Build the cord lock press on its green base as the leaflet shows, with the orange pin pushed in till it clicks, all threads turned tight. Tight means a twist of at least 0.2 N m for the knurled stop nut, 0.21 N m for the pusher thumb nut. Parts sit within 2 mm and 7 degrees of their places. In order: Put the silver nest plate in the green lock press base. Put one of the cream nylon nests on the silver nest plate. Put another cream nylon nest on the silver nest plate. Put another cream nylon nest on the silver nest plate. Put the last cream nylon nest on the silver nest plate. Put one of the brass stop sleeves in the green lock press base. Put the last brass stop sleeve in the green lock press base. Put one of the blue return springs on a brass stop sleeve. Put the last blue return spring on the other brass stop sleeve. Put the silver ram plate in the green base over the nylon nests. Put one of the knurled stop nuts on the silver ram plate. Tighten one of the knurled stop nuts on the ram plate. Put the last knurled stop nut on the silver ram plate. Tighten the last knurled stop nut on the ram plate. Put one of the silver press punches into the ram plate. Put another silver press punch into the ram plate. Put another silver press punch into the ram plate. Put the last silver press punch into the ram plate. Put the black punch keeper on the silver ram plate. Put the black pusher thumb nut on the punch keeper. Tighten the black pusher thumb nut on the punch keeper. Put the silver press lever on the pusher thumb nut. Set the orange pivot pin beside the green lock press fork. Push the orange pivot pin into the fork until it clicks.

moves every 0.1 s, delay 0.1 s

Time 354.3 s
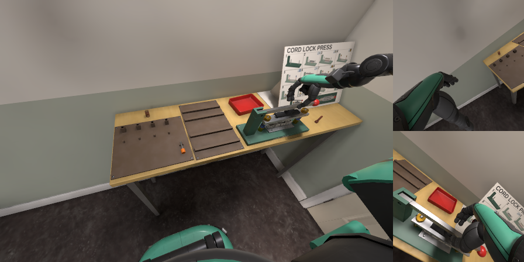C551 R600581354499600503471497596030t514524624i523569625m506569625r490540566l479539559e626521248 L395525270500600501529501404096t515512623i521394624m504394625r487393622l472396602e381524179 E482542

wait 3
Rt500499501i500502501m500499500
Rt500492502i499511502m499491494
Rt500479502i496524501m499478478
Rt501472500i496530498m499479463
Rt501474497i496522497m498487461
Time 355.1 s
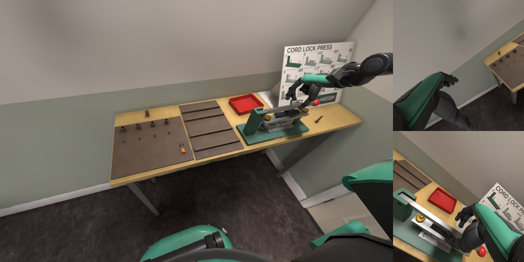C551 R600580353499600503471497596040t514514626i522582628m507557616r490540566l479539560e626521248 L395525270500600501529501404096t515512623i521394624m504394625r487393622l472396602e381524179 E482542

Ri496513497m501495475
Rt500493498i496505498m501498491
Rm501500495
hold
R500494500t500510501i499495501
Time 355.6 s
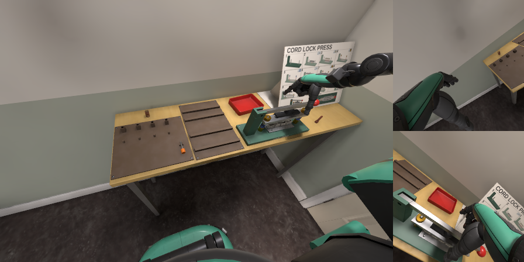C551 R600580353499600503471497596071t515488623i516605624m506543576r490540566l479539560e626521248 L395525270500600501529501404096t515512623i521394624m504394625r487393622l472396602e381524179 E482542

R499484499500499500500t500516501i499490501
R491481497500495500500t500514501i500488501
R478487492500489500500t500512500i500492499
R465495488500485500500t500513500i500491499
R456500485500483500500t500513500i500490500
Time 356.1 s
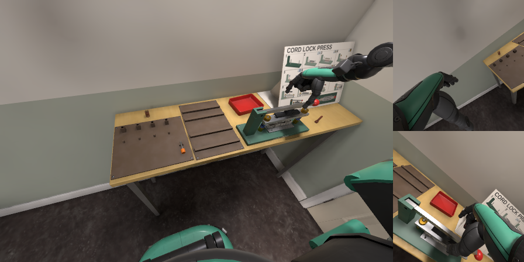C551 R596575352499600503464497593047t515505625i515590626m506544574r490540566l479539560e626521247 L395525270500600501529501404096t515512623i521394624m504394625r487393622l472396602e380524179 E482542

R452503484499481500500t500511500i500488500
R452504484499481500500t500509500i500488500
R453504484499481500500t500508500i500488500
R454504484500480500500t501505499i501492499r500500499l500500499
R454505484500480500500t500499500i500499500r500501500l500499500
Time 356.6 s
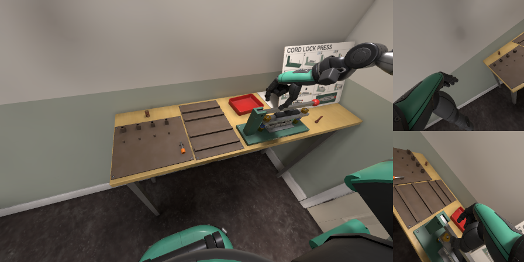C551 R572576344499600501436498577021t515522625i515573626m506544574r490540566l479539560e626522251 L395525270500600501529501404096t515512623i521394624m504394625r487393622l472396602e381524179 E482542

R454507484500480500500t500501500i500498500r500501500
R454510484499481500500t501513497i501486497m500500498r500500499l500500499
R453513484499481500500t500501500i500499500m500500501r500499500l500501500
R453516484500480500500t500506499i500495499m500499500
R453518484500480500500t499495501i499506501m500500501r500500501
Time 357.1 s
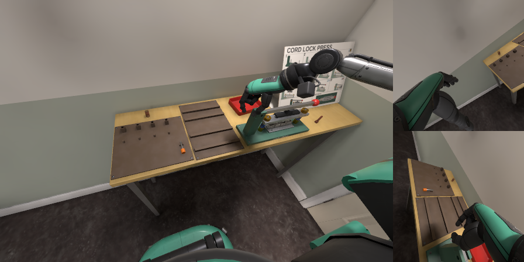C551 R548580336499600501413499549007t516531623i516562624m506544573r490540565l478539559e624527261 L395525270500600501529501404096t515512623i521394624m504394625r487393622l472396602e381524179 E482542

R454520484500481500500i499504501l501500500
R454520484500481500500
R454520484500481500500
R454519484500481500500e475519534
R454520484500481500500e472517534
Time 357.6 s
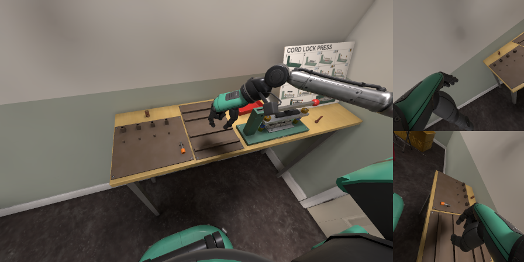C551 R523590328499600500401499516015t515526624i515568626m506544574r490540566l479539559e616537278 L395525270500600501529501404096t515512623i521394624m504394625r487393622l472396602e381524179 E482542

R453519484500480500500
R454520485500481500500
R456521485500483500500
R465521487500487501500
R479520492500491501500
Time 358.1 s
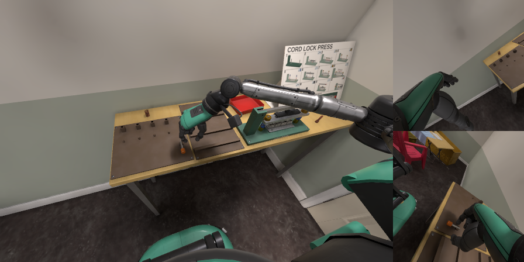C552 R500601320500600499402500482015t515526624i515568626m506544574r490540566l479539559e599547295 L395524270500600501529501404096t515512623i521394624m504394625r487393622l472396602e381524179 E482542

R492516497500495500500
R498512499
R500507500
hold
hold
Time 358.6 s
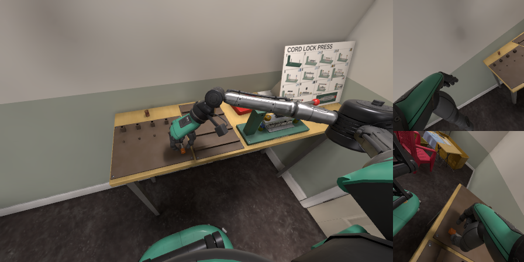C552 R494609318500600499404500473015t515526624i515568626m506544574r490540566l479539559e593551297 L395524270500600501529501404096t515512623i521394624m504394625r487393622l472396602e380524179 E482542

R500500500
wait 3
R501504500
R501509500501500501500
R501512500
R501511500
